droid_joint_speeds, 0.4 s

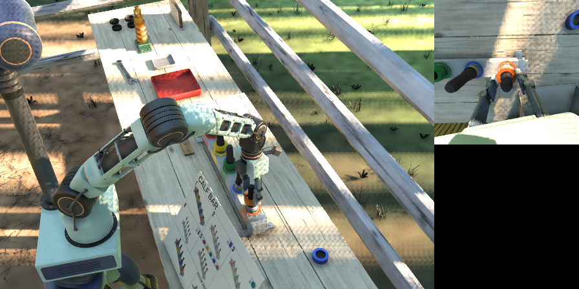R joints 23 43 44 100 -36 53 -165, 525 84 127, -1 0 -100, 37 -93 0, 46. Torso joints 396. Base. Camera 272 -948 1268, 11 75 -65, 98 -19 -5

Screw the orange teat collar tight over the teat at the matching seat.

[-0.04, 0.08, -0.06, 0.02, -0.06, -0.08, 0.04, 0.69, 0.000, 0.000, 0.000, 0.000]
